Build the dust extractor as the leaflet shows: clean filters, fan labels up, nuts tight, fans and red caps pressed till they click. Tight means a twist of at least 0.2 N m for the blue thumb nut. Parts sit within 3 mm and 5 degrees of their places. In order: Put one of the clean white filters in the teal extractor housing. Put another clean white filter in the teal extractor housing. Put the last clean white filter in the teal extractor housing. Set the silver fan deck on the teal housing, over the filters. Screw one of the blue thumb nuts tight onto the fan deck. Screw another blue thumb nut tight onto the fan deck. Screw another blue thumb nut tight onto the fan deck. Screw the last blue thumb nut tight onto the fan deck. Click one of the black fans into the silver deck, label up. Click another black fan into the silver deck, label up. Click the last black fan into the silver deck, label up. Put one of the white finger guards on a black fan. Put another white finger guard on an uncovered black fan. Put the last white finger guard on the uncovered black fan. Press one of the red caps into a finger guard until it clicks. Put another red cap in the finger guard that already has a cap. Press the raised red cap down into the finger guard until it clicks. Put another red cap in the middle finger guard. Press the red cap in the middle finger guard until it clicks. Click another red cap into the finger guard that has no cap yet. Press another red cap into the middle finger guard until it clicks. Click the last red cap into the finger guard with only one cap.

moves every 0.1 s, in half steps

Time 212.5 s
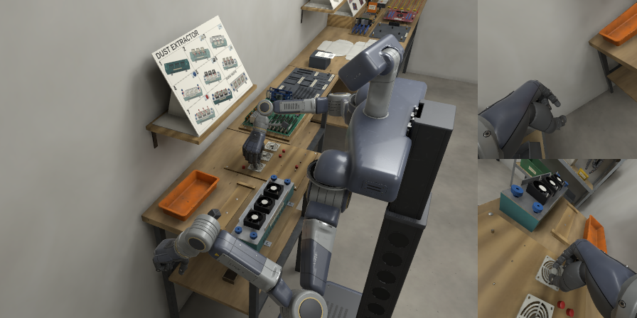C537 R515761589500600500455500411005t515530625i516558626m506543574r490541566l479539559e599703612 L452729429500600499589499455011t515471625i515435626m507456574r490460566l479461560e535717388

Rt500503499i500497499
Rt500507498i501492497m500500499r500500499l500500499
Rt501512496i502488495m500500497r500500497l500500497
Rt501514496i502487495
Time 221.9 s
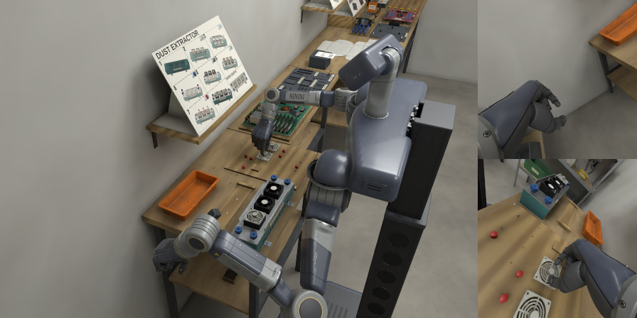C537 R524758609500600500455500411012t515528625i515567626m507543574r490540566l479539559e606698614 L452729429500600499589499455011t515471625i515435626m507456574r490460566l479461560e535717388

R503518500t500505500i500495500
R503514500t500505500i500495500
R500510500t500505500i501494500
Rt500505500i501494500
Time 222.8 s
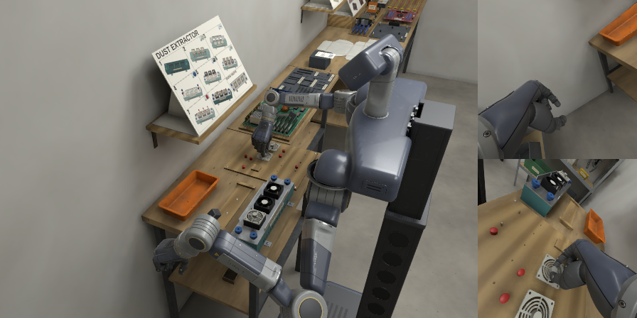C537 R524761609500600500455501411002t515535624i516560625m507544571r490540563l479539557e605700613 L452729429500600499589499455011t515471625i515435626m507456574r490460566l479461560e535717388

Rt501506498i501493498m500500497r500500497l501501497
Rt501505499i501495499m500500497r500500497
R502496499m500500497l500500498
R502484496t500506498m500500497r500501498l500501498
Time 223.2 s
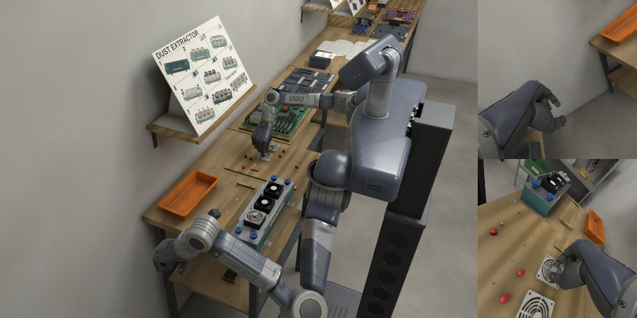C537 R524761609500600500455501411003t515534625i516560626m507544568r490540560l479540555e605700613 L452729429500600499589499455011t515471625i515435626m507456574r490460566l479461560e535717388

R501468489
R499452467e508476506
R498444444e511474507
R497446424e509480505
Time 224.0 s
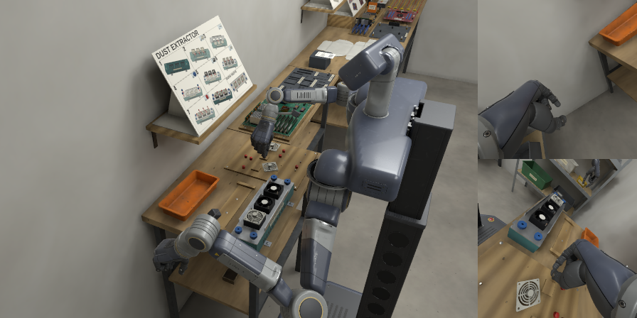C537 R522742578500600501455501411000t516540623i517554624m507544566r490541559l479541553e607693615 L452729429500600499589499455011t515471625i515435626m507456574r490460566l479461560e535717388

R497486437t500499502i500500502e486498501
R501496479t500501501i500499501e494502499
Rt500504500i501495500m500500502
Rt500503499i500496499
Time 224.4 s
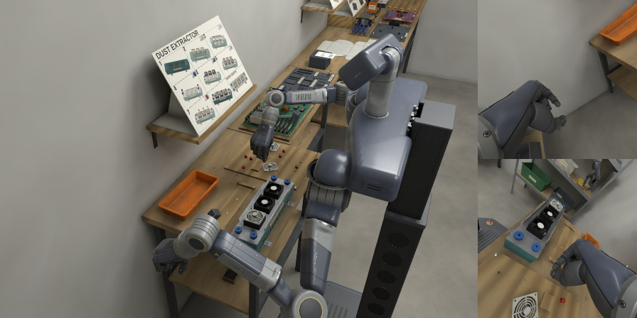C537 R522741572500600501455501411000t515540624i516554626m506544574r490541566l479539559e605692615 L452729429500600499589499455011t515471625i515435626m507456574r490460566l479461560e535717388

R503498500t500506498i501493498m500500499r500500499l500500499
R504492502t500502498i500497498
R505482506t500492500i499509500l501500500
R509492521500498500500t500482500i499519500m500500501r500500501l500500501
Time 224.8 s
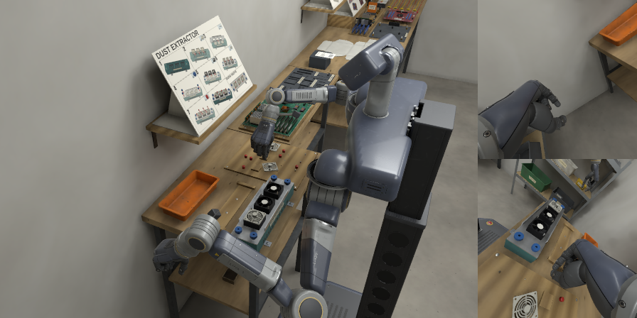C537 R523739574500600501455501410000t515537624i516556625m506544573r490541565l479539559e606692615 L452729429500600499589499455011t515471625i515435626m507456574r490460566l479461560e535717388

R516514538500496500500t500481501i499520501l500500501
R521536553500494500500
R523550559498494501500e521520493
R523552556498494501500
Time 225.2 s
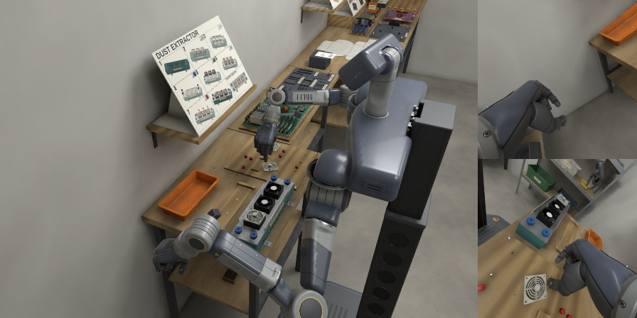C537 R526746584500600500459500409022t515521625i516573626m506544574r490541566l478539560e610695614 L452729429500600499589499455011t515471625i515435626m507456574r490460566l479461560e535717388

R521546547500494500500
R515540534
R507532518
R504520507
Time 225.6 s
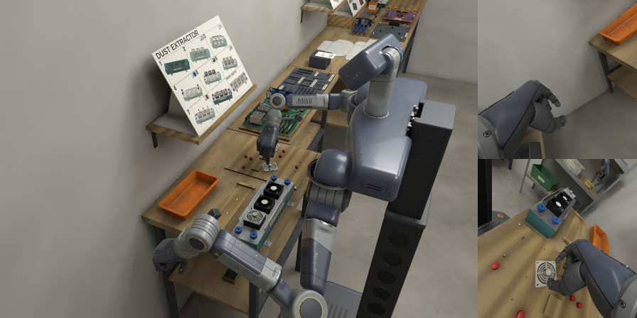C537 R529756592500600500461500408023t515520625i516573626m506544574r490541566l478539560e612699613 L452729429500600499589499455011t515471625i515435626m507456574r490460566l479461560e535717388

hold
hold
hold
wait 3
R502502496t500506500i499493500
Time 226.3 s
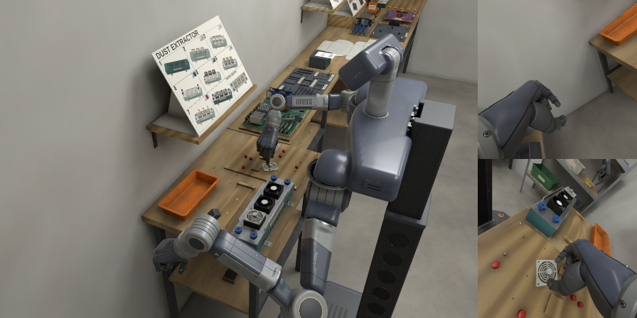C537 R529756592500600500461500408023t515521625i516573626m506544574r490541566l478539560e612700613 L452729429500600499589499455011t515471625i515435626m507456574r490460566l479461560e535717388

R501508494
R502514496t500506500i500493500
R502518499t500505500i501492500e497502500
R502520499t500505500i501492500
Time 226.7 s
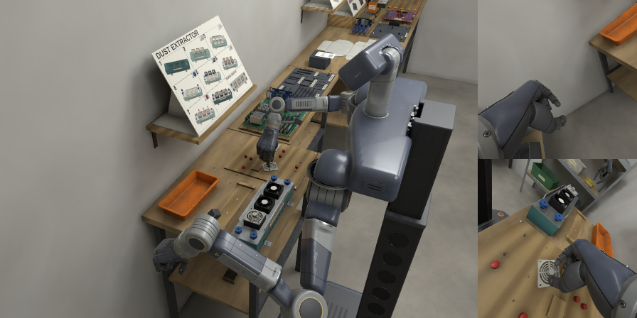C537 R529759591500600500461500408012t515527625i515565626m506544574r490541566l478539560e612701612 L452729429500600499589499455011t515471625i515435626m507456574r490460566l479461560e535717388

R502518499t500505500i501492500
R502514499t500505500i501492500
R503510500t500505500i501493500
Rt500503499i500495498
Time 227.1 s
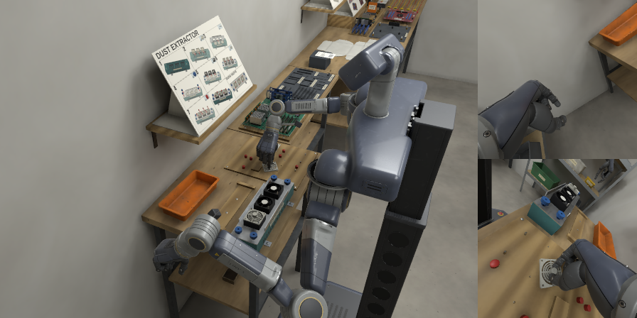C537 R529762591500600500461500408004t515531625i516557627m506544574r490541566l478539560e612702612 L452729429500600499589499455011t515471625i515435626m507456574r490460566l479461560e535717388

Rt501508497i501491496m500500498r500500498l501501499
Rt501513496i502487494m500500497r500500497l501500497
Rt502515496i503487494m500500497
R503504503t502516496i503485495m500500497r500500497l501500497
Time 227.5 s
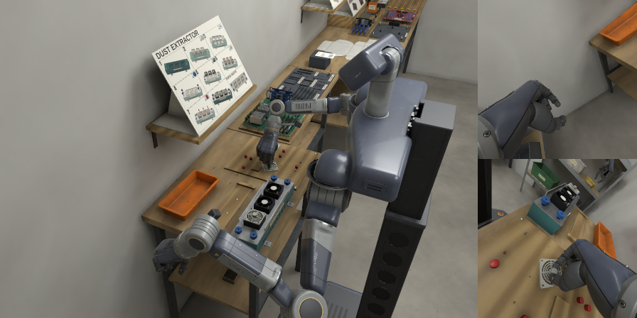C537 R529762591500600500461500408003t515532624i517557626m506544571r490540563l479539557e612702612 L452729429500600499589499455011t515471625i515435626m507456574r490460566l479461560e535717388

Rt501515496i502485495m500500497r500500497l501500497
Rt501514496m500500497
Ri502484494m500500497r499500497l500500498
R501502502
R502488499m500500497r500501497l500501498
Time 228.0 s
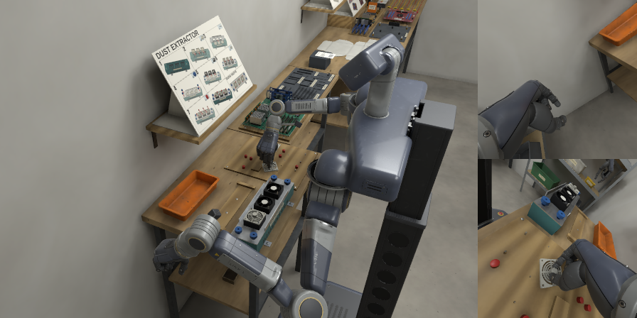C537 R529762591500600500461500408003t515532625i516557626m506544567r490540559l479539554e611702612 L452729429500600499589499455011t515471625i515435626m507456574r490460566l479461560e535717388

R501472492500504500500
R498450476500510500500m500500497r500501498l500501498
R498436457500514500500e512470508
R495436437500518500500e508468509
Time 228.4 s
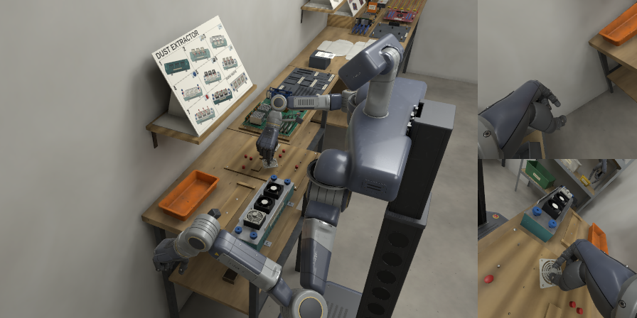C537 R528754587500600500457500410003t515532625i516557626m506544565r490541557l479540552e613698613 L452729429500600499589499454011t515471625i515435626m507456574r490460566l479461560e535717388

R491442420500520500500m500501498r500501499l500501499e501476507
R489452408500522500500e491478508
R489462402498522501500e477480506
R490470400498522501500r499501499e464480507
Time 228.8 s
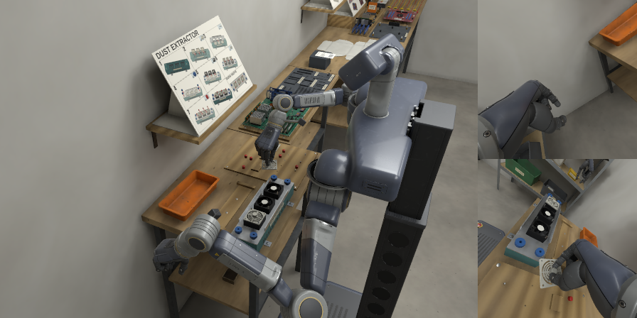C537 R526743569500600500443500418003t515532625i516557626m506545563r490542556l478541551e611693615 L452729429500600499589499455011t515471625i515435626m507456574r490460566l479461560e535717388

R488474398498522501500e452474508
R487480396498522501500
R487484396498522501500
R489490395498522501500
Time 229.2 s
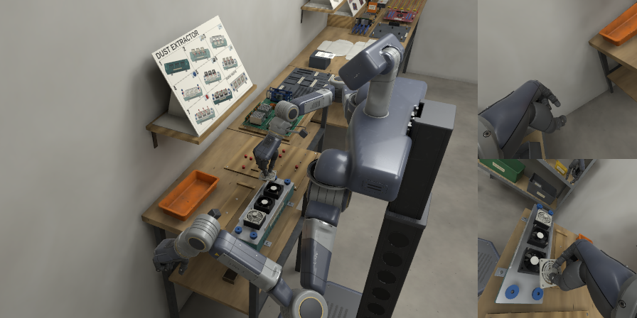C537 R523738546500600500431500428003t515532625i516557626m506545563r490543556l478541551e597687616 L452729429500600499589499455011t515471625i515435626m507456574r490460566l479461560e535717388

R490496397500522500500
R491500404500522500500
R490504415498520501500e402512467
R493510438498512501500
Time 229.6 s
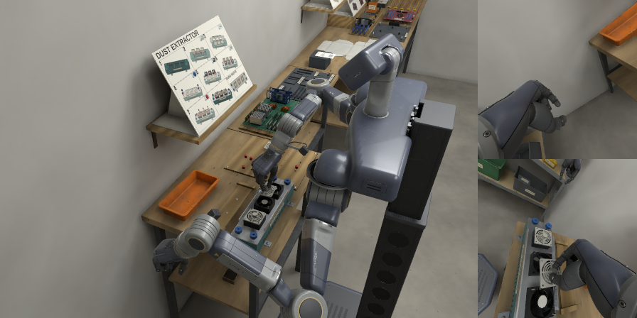C537 R520737522500600500419500441003t515532625i516557626m506545563r490543556l478541551e574688610 L452729429500600499589499455011t515471625i515435626m507456574r490460566l479461560e535717388

R497514461498506501500
R500508482498504501500
hold
hold
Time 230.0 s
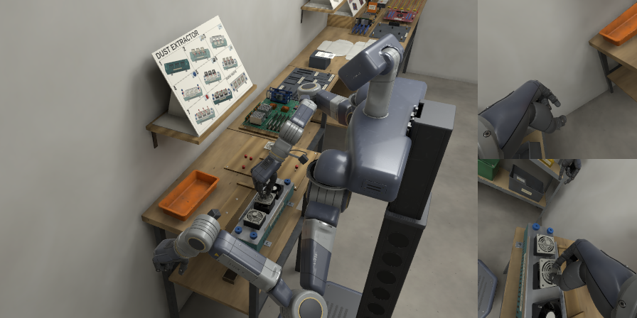C537 R519739517499600500417499444003t515532625i516557626m506545563r490543556l478541551e568691606 L452729429500600499589499455011t515471625i515435626m507456574r490460566l479461560e535717388

hold
hold
hold
R504500502
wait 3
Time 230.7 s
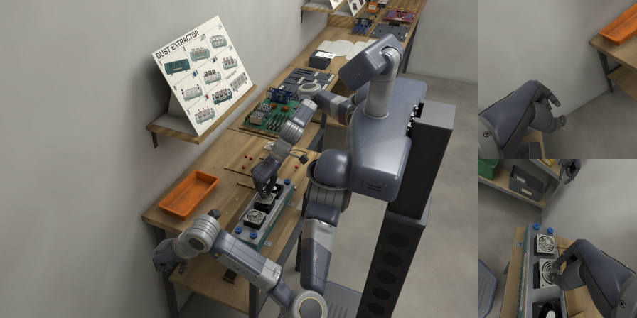C537 R519739517499600500417499444003t515532625i516557626m506545563r490543556l478541551e568691607 L452729429500600499589499455011t515471625i515435626m507456574r490460566l479461560e535717388

R501502502503502500500
R501504502508506504500
R503506500508506504500
R503506500
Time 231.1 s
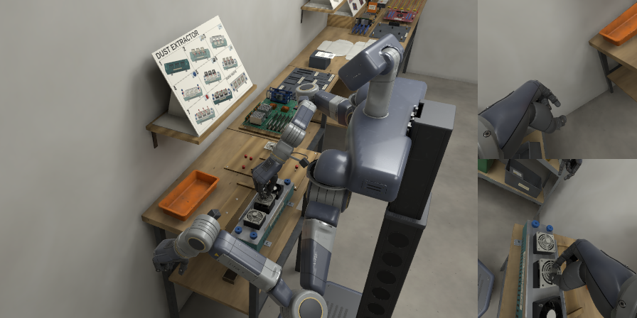C537 R519741517498600504416500446003t515532625i516557626m506545563r490543556l478541551e566691605 L452729429500600499589499455011t515471625i515435626m507456574r490460566l479461560e535717388

R503508500501500502500
R501508502
R503508500
R503508500
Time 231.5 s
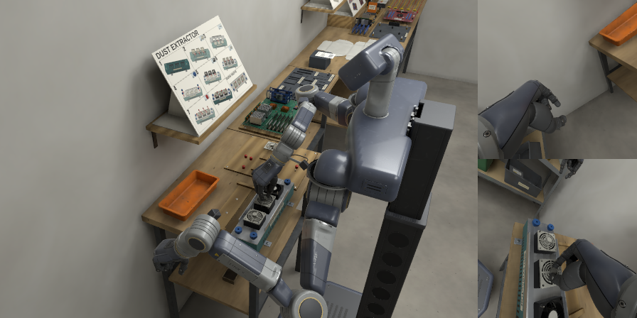C537 R519742517497600504416500446003t515533625i516557626m506545563r490543556l478541551e566692605 L452729429500600499589499455011t515471625i515435626m507456574r490460566l479461560e535717388

R503510500
R504508502
R504506502
Rt503514496
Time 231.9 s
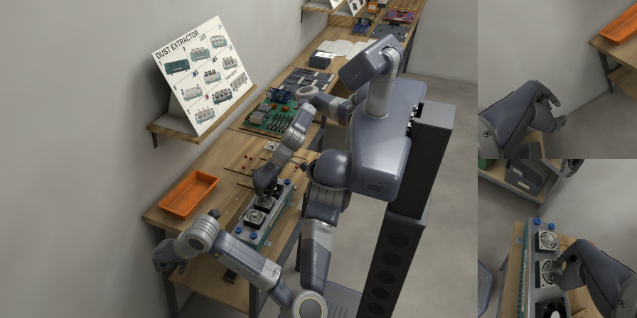C537 R519744517497600504416500446003t515533625i516557626m506545563r490543556l478541551e566693605 L452729429500600499589499455011t515471625i515435626m507456574r490460566l479461560e535717388

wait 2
Rt501507498i501492497
Rt499500500i500499500
R503498500t500498500i500501500
R501494502t500497500i500503500
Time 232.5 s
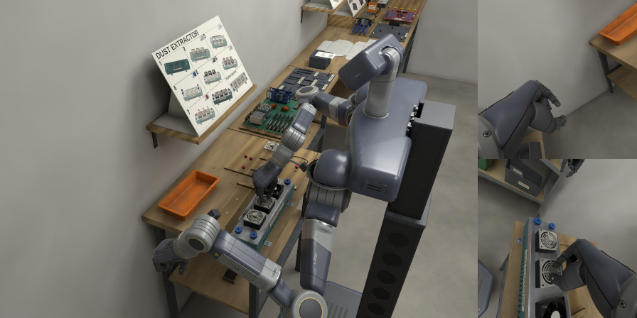C537 R519744517497600504416500446006t515531625i516559627m506545562r490543556l478541551e566693605 L452729429500600499589499455011t515471625i515435626m507456574r490460566l479461560e535717388

R501482502t501496500i500503500
R502472506t500493500i499510499m500500502r500499502l500499501e499476506
R507476531t500488500i499515499m500497504r501497503l500498505
R510488562t500492500i499512499m500500505r500498506l500499504
